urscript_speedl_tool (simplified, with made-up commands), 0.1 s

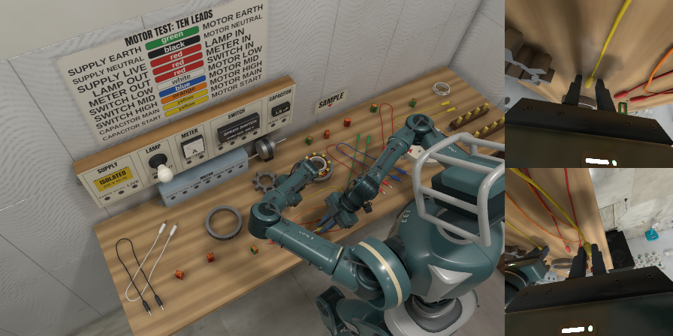R 219 1186 571, -53 82 -21, 38 1 -93, 11. L 64 1273 696, -54 82 -20, 35 0 -94, 26. Base. Camera 1288, -1 83 56, 100 1 0

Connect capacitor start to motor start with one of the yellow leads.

right: speedl(in_tool([0.000, 0.000, 0.000, 0.00, 0.00, 0.00]), a=5)
right: rq_move(254)
left: speedl(in_tool([0.000, 0.000, 0.000, 0.00, 0.00, 0.00]), a=5)
left: rq_move(254)
set_base([0.000, 0.000, 0.00])
